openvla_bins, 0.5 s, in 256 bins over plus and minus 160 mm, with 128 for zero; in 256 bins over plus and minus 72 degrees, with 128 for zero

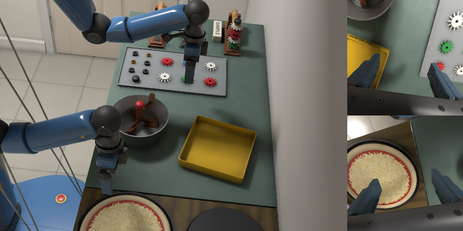R -170 166 1317, -4 69 73, 17 -71 68, 94. L 56 -150 1571, -6 71 70, 12 -69 71, 90. Base. Camera 1217, 6 -68 -73

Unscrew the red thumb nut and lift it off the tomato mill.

148 56 179 131 148 145 203 51 141 144 102 119 119 124 128 128 128
